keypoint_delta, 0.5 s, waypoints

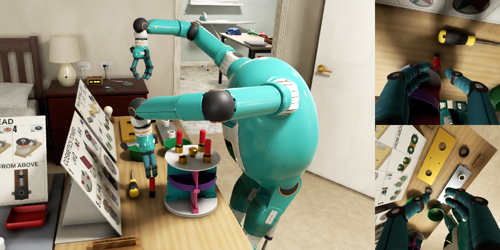R -204 425 1682, 0 100 -1, 70 1 71, 30, tips 0 -24 145, 12 23 146, -12 23 147. L -111 618 1116, 13 99 5, -28 -1 96, 29, tips 0 24 146, 12 -23 147, -12 -23 147. Base. Camera 1524, 1 37 93, 100 -3 0

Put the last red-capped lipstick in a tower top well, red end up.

R500500500497500497503500504t500499500i500501500m500500500 L507532504501500494498499502t500500500i500500500m500500500 B500500500
